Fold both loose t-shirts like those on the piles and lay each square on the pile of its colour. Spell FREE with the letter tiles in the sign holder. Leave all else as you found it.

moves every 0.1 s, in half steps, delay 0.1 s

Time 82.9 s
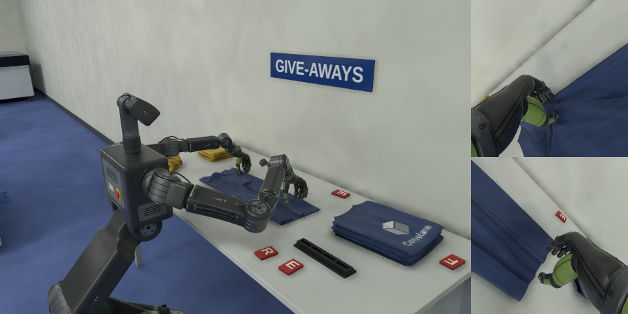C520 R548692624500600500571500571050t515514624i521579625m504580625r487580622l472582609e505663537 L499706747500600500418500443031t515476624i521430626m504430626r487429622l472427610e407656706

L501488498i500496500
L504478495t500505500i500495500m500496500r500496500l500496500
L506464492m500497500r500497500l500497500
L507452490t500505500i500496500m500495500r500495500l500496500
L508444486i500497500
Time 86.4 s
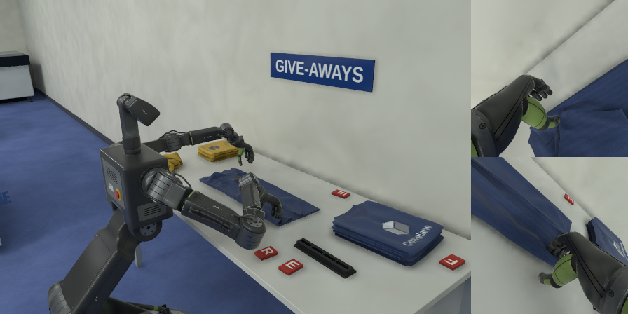C520 R521709617500600501582499557050t515514624i521580625m504580625r487580622l472582609e500671526 L502692744500600501418500443050t514485624i521421626m504421626r487420622l472419610e410649706

R479498485
R477500483
R476502485
R476502485
R481502486
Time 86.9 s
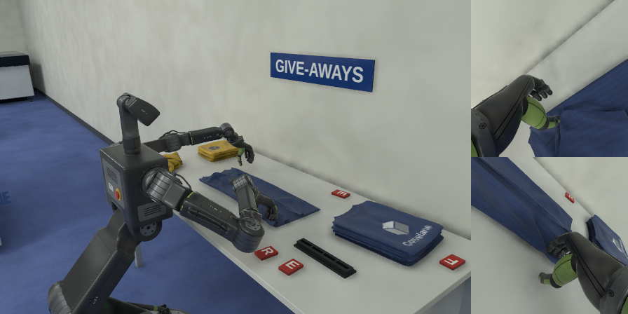C520 R515709613500600501582500557050t515514624i521580625m504580625r487580622l472582609e498672522 L502692744500600501418500443050t514485624i521421626m504421626r487420622l472419610e410649706

R485500489
R490492490
R494482491
R499470487
R503458485
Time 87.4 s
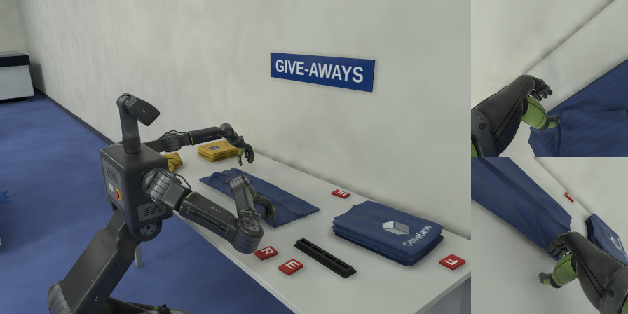C520 R512707610500600501582500557050t515514624i521580625m504580625r487580622l472582609e497671520 L502692744500600501418500443050t514485624i521421626m504421626r487420622l472419610e410649705

R506448482
R509446482
R504464488
hold
hold
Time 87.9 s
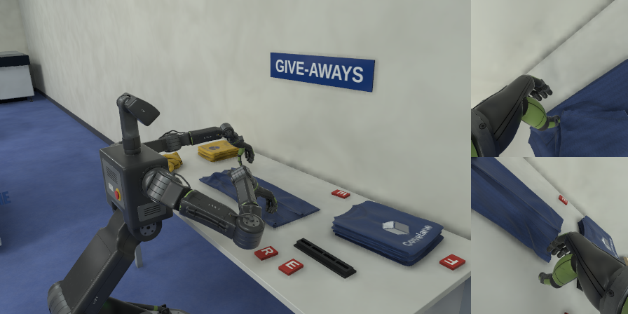C520 R514697606500600501582500557050t515514624i521580625m504580625r487580622l472582609e498665517 L502692744500600501418500443050t514485624i521421626m504421626r487420622l472419610e410649705

R500498500
R500494500 L496494495t501501500i500499500r500499500l500499500
R499476504 L491480478
R501456508t500499500i500501500m500501500r500501500l500501500 L481464461t500501500i500499500m500499500l500499500
R503446510 L476458455t500501500
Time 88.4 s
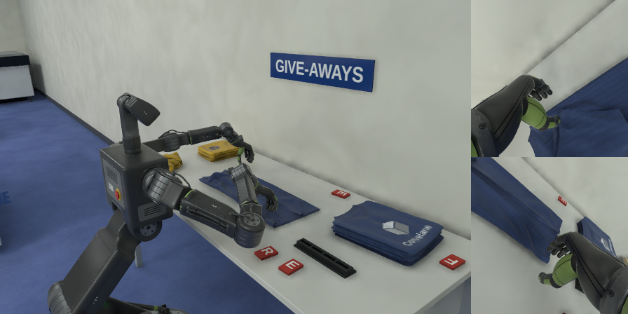C520 R515694607500600500582500557050t515514624i521580625m504580625r487580622l472582609e499665517 L501689741500600501418500443051t515486624i521420626m504420626r487420622l472418610e408649706

R505444511t501498500i500501500m500501500r500502500l500501500 L476458452t500502500i500499500m500498500r500499500l500499500
R505446511m500501500 L478458452t500501500
R505446511i500501500m500501500l501501500 L480456450t500501500i500498500r500498500l500499500
R505446511t500499500m500501500 L480456450t500501500i500499500
R503450510 L479460455
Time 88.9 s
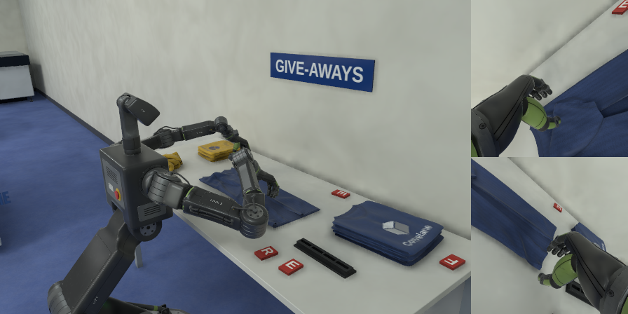C520 R517680610500600500582500557054t515512624i521581625m504581625r487582622l472584609e503660524 L496679728501600501418501443054t515487624i521419626m504418626r487418622l472416610e401645711

R501468506 L486474472
hold
hold
R497498500
hold
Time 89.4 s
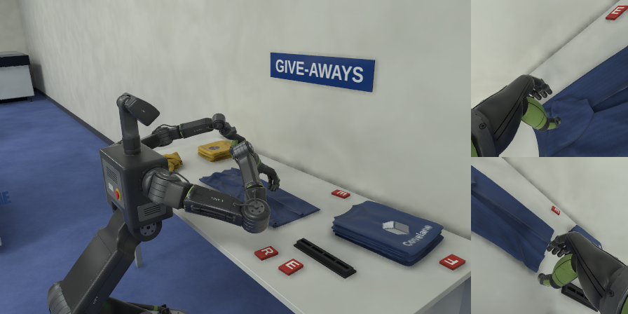C520 R517674611500600500582500557054t515512624i521581625m504582625r487582622l473584609e504658527 L494675723500600500418500443055t515488624i521418626m504418626r487418622l472416610e399643712

hold
B502498497
B510491490
B520480479
B529470469
B535463461
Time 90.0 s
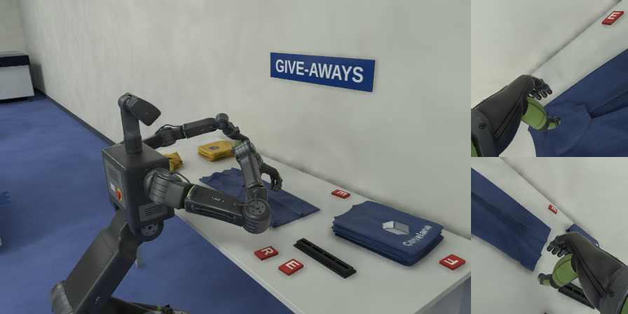C520 R521673607501600500584499555054t515512624i521581625m504582625r487582622l473584609e508658523 L502674720501600500416501446055t515488624i521418626m504418626r487418622l472416610e408643711

B539458457
B541456455
B540457456
B536462460
B530469467
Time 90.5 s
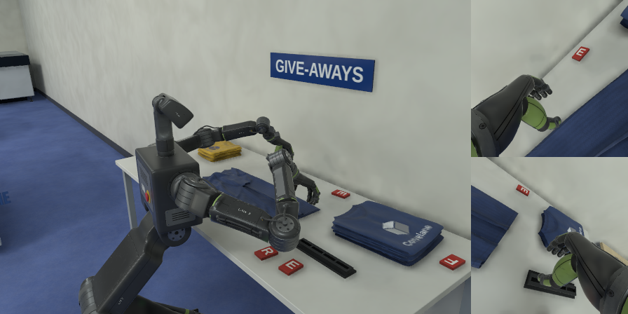C520 R554675578500600500591500541054t515512624i521581625m504582625r487582622l473584609e525658498 L552675692500600500408500460055t515488624i521418626m504418626r487418622l472416610e456643699

B522477476
B512487487
hold
hold
hold
